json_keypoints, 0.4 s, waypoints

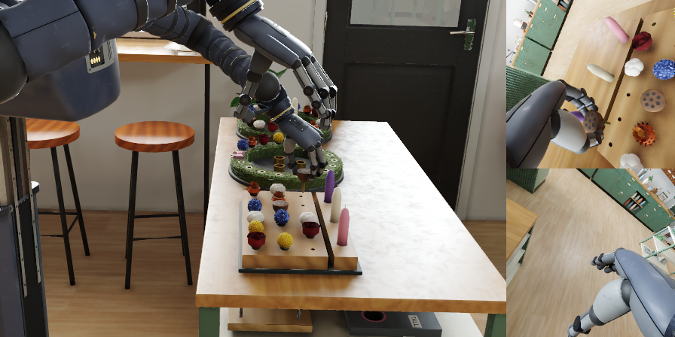R 501 -268 410, 0 0 -100, 100 0 0, 96, tips 15 -12 123, 21 106 124, 4 106 125, -13 107 122, -28 104 102. L 490 295 119, 8 19 -98, -91 41 0, 29, tips 15 -25 125, 24 -68 126, 6 -68 125, -9 -40 60, -21 -40 55. Base. Camera 603 -1109 640, -15 93 -34, 98 18 3
{"right": {"points": [500.9, -268.2, 530.2, 442.8, -268.2, 410.2, 558.8, -268.2, 410.1], "thumb": [15.0, -12.1, 123.1], "index": [21.1, 105.7, 124.2], "middle": [4.0, 106.3, 125.3], "ring": [-12.5, 106.7, 121.6], "little": [-28.1, 104.4, 102.2]}, "left": {"points": [479.9, 271.9, 235.9, 467.7, 304.7, 118.6, 512.1, 284.9, 118.5], "thumb": [15.2, -24.6, 124.5], "index": [23.9, -68.0, 125.7], "middle": [5.9, -68.4, 125.4], "ring": [-9.4, -39.7, 60.0], "little": [-21.0, -39.6, 54.5]}, "base": [0.0, 0.0, 0.000]}

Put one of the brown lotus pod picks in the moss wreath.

{"right": {"points": [500.3, -267.8, 530.5, 442.3, -267.8, 410.5, 558.3, -267.8, 410.5], "thumb": [14.9, -12.0, 123.1]}, "left": {"points": [469.4, 362.4, 288.8, 457.2, 390.0, 171.5, 490.6, 383.8, 171.4], "thumb": [16.1, -34.6, 122.6], "index": [23.0, -62.0, 124.4], "middle": [5.9, -64.7, 124.4], "ring": [-10.4, -40.6, 57.3], "little": [-21.1, -40.6, 52.0]}, "base": [-0.1, 0.0, 0.000]}
